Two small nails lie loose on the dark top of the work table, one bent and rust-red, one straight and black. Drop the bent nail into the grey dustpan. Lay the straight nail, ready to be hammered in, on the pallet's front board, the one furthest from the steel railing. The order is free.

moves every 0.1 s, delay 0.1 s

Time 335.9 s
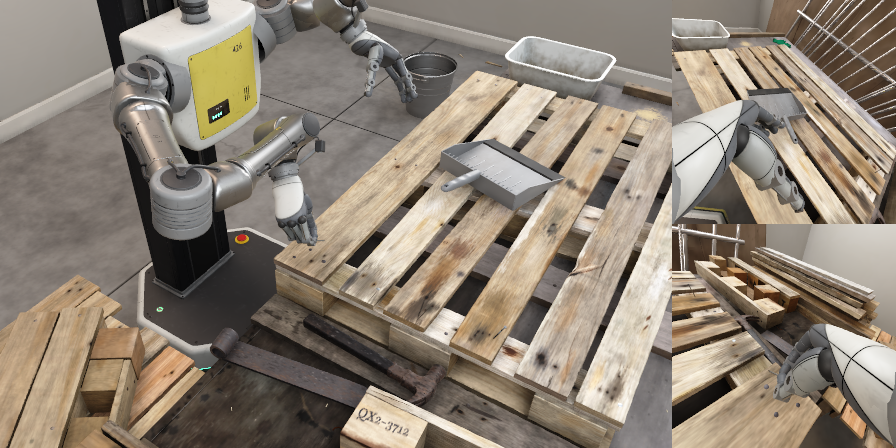C540 R490728517535594497494499400000t519545623i520556623m507549568r489547560e441663470 L531674578516565426419466453104t509510633i525388635m507387635r489387631e550635669

R520518542501494501500t502515493e553485534
R516523534501495501500t502515493e544491533
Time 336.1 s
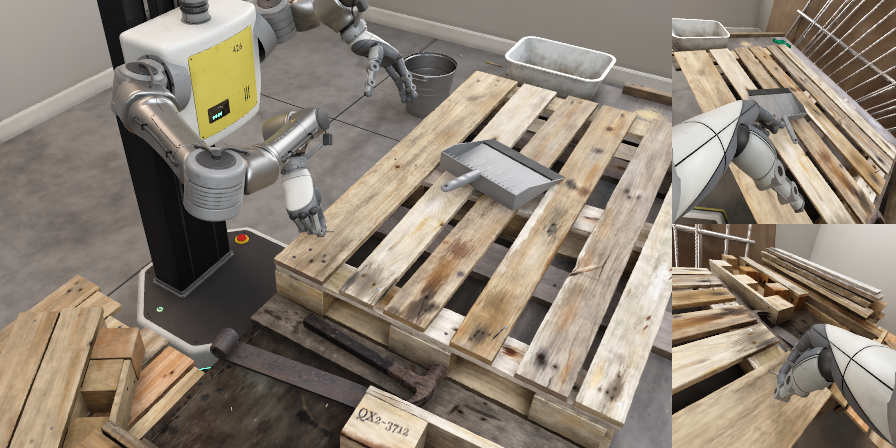C540 R494732526535594499499499400000t519545623i520556623m507549568r489547560e452659477 L531674578516565426419466453104t509510633i525388635m507387635r489387631e550635669

R511524522500496501500t502514493e530494524
R507520513500497500500t502514493e520497518
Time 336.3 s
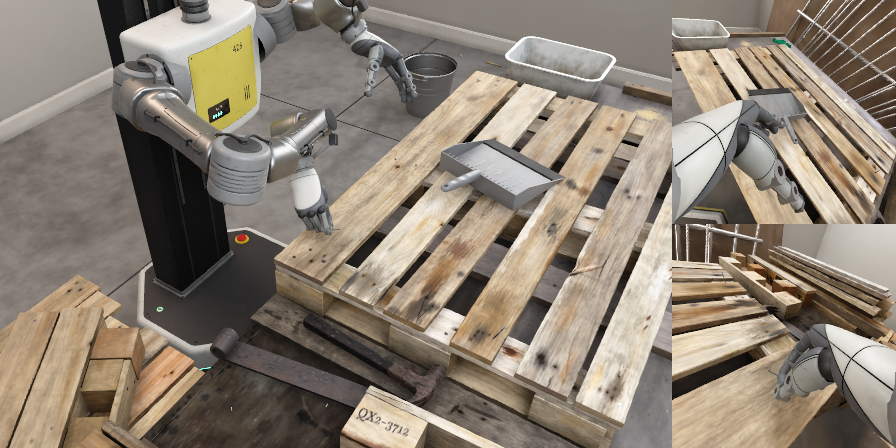C540 R497737531534594500501499400000t519545623i520556623m507549568r489547560e460658483 L531674578515565426419466453104t509510633i525388635m507387635r489387631e550635669

R502513506t502514493e511495510
R499507502t501512494i502490494e506495506
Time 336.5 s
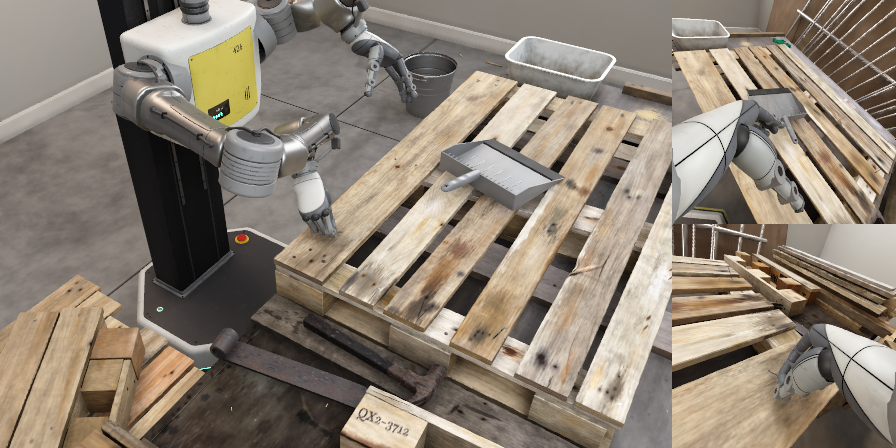C540 R498740532534594500503499400000t519545623i520556623m507549568r489547560e462658486 L531674578515565426419466453104t509510633i525388635m507387635r489387631e550635669

R499502500t501511495i502491495e502495502
Rt501506497i501495498
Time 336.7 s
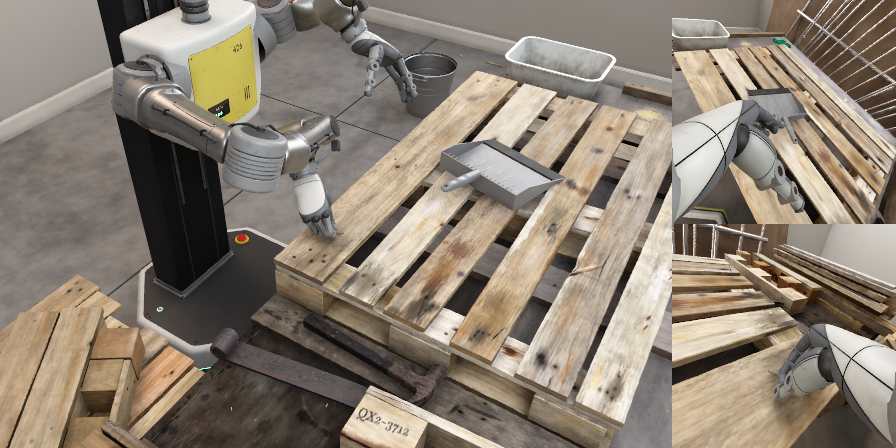C540 R498741532534594500503499400000t519545623i520556623m507549568r489547560e463656486 L531674578515565426419466453104t509510633i525388635m507387635r489387631e550635669

hold
Rt501507496i501495497
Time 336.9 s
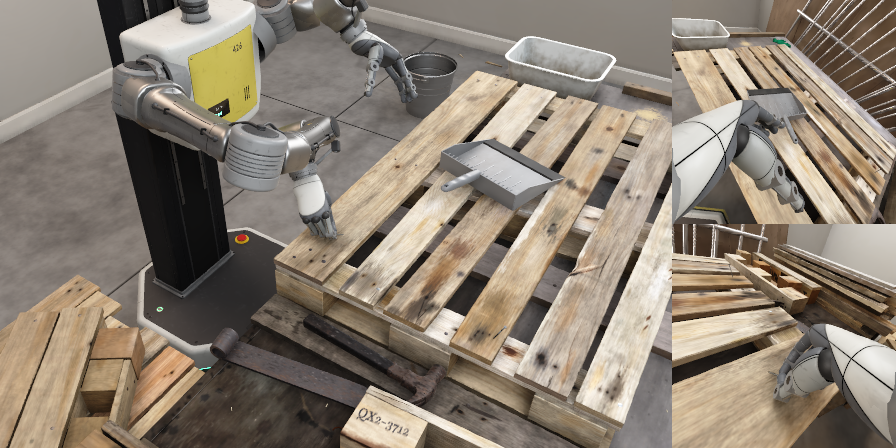C540 R498741532534594500503499400000t519545623i520556624m507549568r489547560e463656486 L531674578515565426419466453104t509510633i525388635m507387635r489387631e550635669

hold
hold
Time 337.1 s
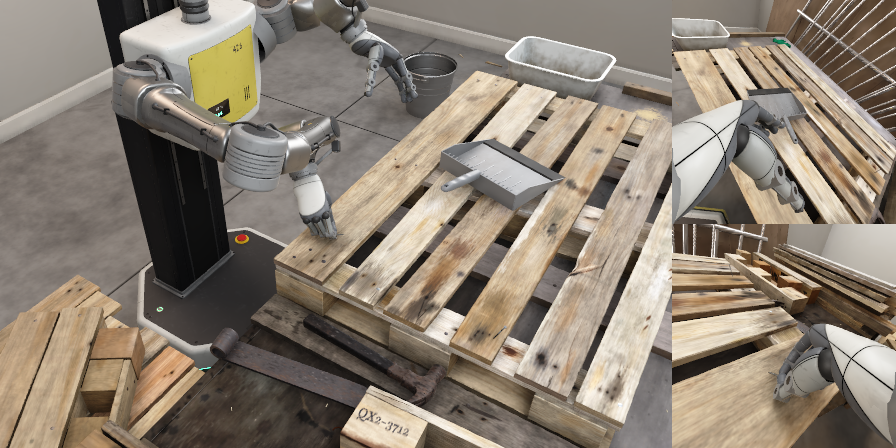C540 R498741532534594500503499400000t519545622i520556623m507549568r489547560e463656486 L531674578515565426419466453104t509510633i525388635m507387635r489387631e550635669

R499500499t501507497
R498501499
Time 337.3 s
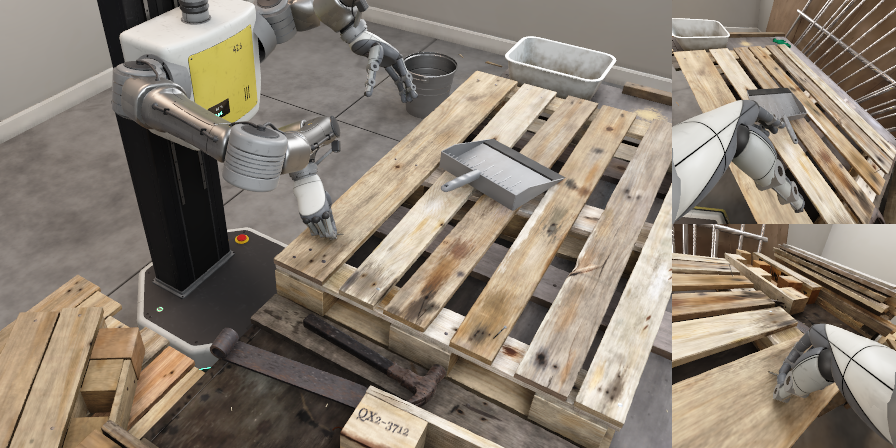C540 R498741532534594500503499400000t519545622i520556623m507549568r489547560e463656486 L531674578515565426419466453104t509510633i525388635m507387635r489387631e550635669

hold
hold
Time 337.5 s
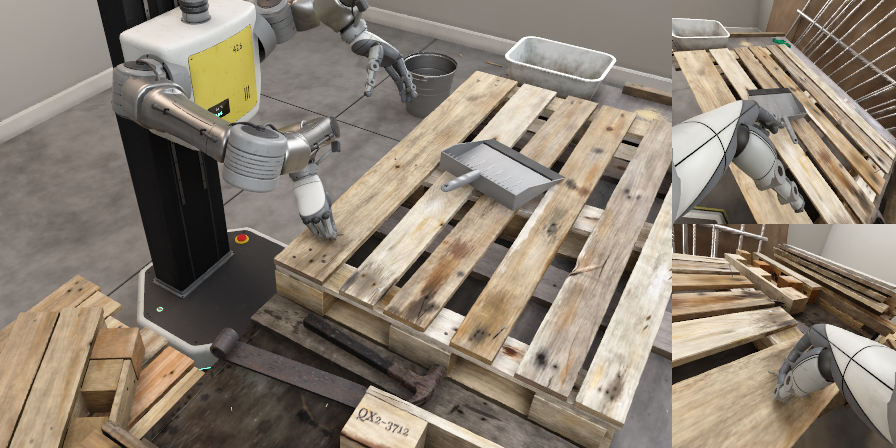C540 R498741532534594500503499400000t519545622i520556623m507549568r489547560e463656486 L531674578515565426419466453104t509510633i525388635m507387635r489387631e550635669

R499500500t501509496i501493497
Rt501510495i501492496
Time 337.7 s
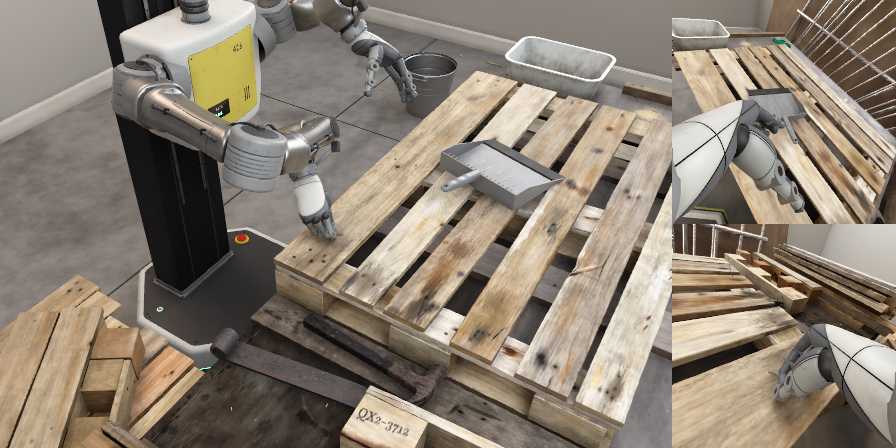C540 R498741532534594500503499400000t519545622i520556623m507549568r489547560e463656486 L531674578515565426419466453104t509510633i525388635m507387635r489387631e550635669

Rt501505498i501496498
R499499500t500501500i501500500
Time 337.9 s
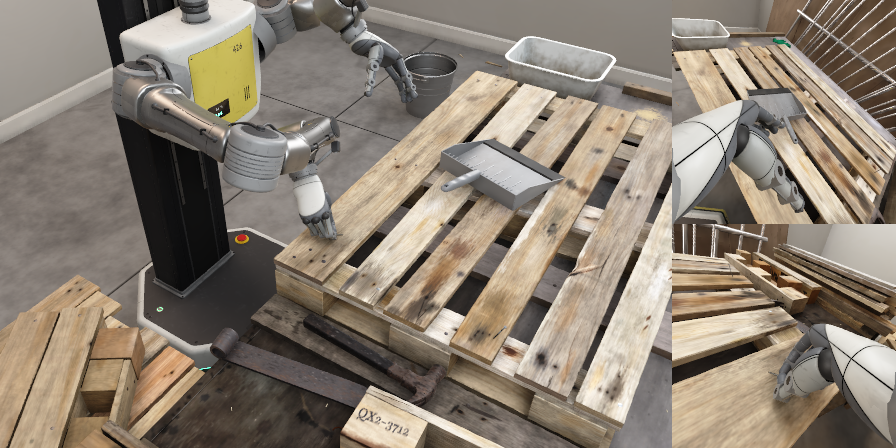C540 R498741532534594500503499400000t519545622i520556623m507549568r489547560e463656486 L531674578515565426419466453104t509510633i525388635m507387635r489387631e550635669

R499498500t500499500i500501500
R499497500
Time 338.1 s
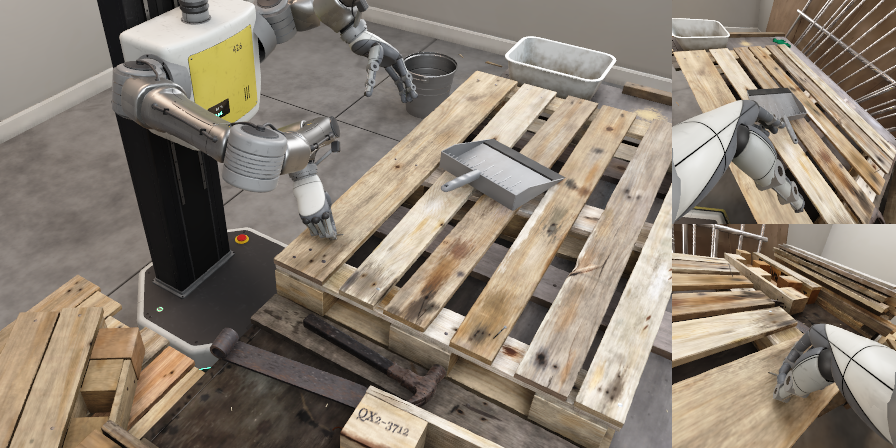C540 R498741532534594500503499400000t519545622i520556623m507549568r489547560e463656486 L531674578515565426419466453104t509510633i525388635m507387635r489387631e550635669

R498494499t500498500i500502500
R498488498t499496500i499504500m500499505r500498504e497487498
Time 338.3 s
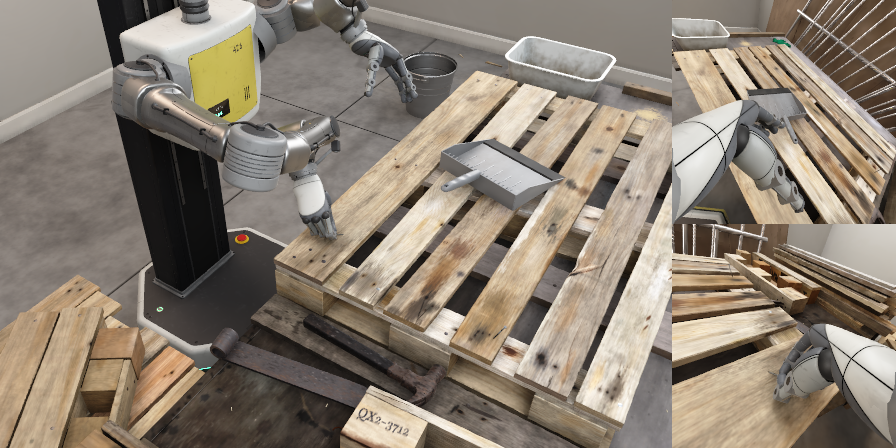C540 R498740532534594500503500400000t518544622i520557623m507549568r489547560e463655486 L531674578515565426419466453104t509510633i525388635m507387635r489387631e550635669

R497479495500501500500t499493500i499508500m500498508r500499506e496471499
R495469489500502500500t498490500i498510500m500499509r500499507e489463496
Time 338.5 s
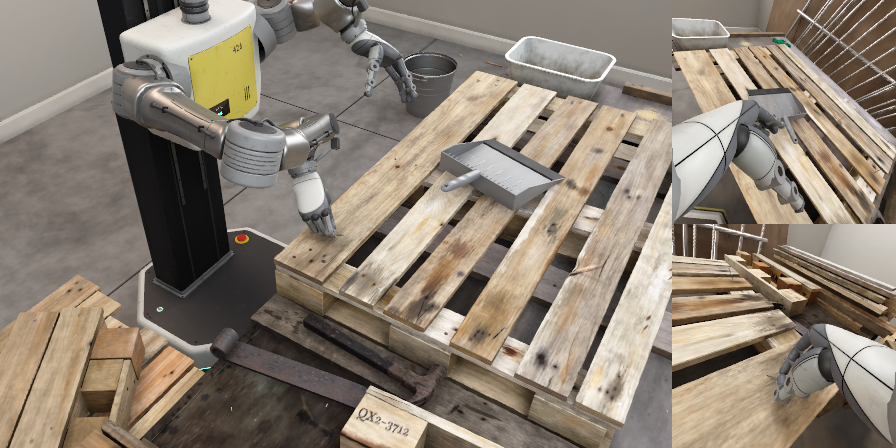C540 R497737531534594501502500400000t518540622i519561623m507547572r489545563e462650486 L531674578515565426419466453104t509510633i525388635m507387635r489387631e550635669

R494466478500504499500t499491500i499508500r500499506e477465486
R492472465500505499500m500500505r500499505
